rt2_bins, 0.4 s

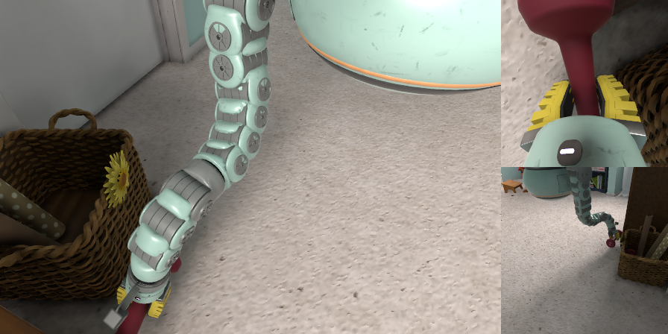R 332 336 91, 27 22 -94, 95 10 30, 31. Camera 58 469 684, 24 -66 -71, -94 -34 0

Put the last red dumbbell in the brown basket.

0 133 124 184 128 129 132 246
